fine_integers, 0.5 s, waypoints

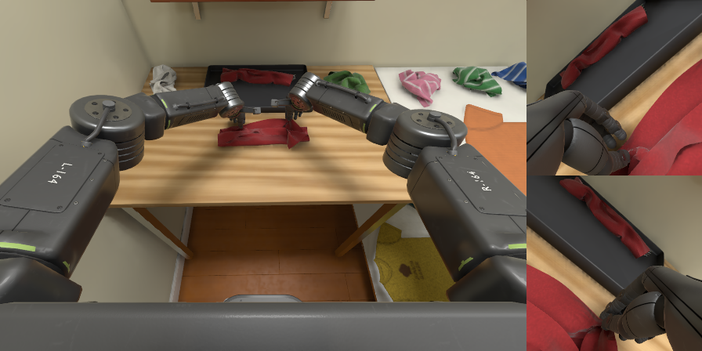R 704 -87 899, 1 5 -100, 100 1 1, 0, tips 13 38 104, 18 42 106, 4 41 106, -10 38 102, -23 40 92. L 696 75 879, 0 -5 -100, -100 -1 0, 10, tips 12 -28 104, 19 -51 107, 3 -51 105, -11 -51 102, -23 -52 92. Base. Head 0 57. Camera 126 0 1436, 54 0 -84, 0 -100 0
70435,-8744,89914,-21900,-22031,-668,0,1279,3779,10430,1828,4243,10562,418,4052,10601,-1037,3789,10244,-2314,3984,9153,69631,7478,87856,22040,-21904,558,1028,1200,-2775,10360,1875,-5074,10663,284,-5051,10535,-1080,-5066,10230,-2292,-5228,9166,0,0,0,-7,9986

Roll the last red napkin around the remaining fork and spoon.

70145,-8744,91105,-21882,-22031,-644,0,1611,6641,8808,1574,2562,9752,418,3063,10005,-1037,3782,10244,-2279,4002,9122,69998,7483,87904,22042,-21903,563,3153,1302,-1495,10462,1793,-6299,10566,341,-6321,10530,-1069,-6347,10234,-2306,-6511,9173,1,-3,0,-13,9983
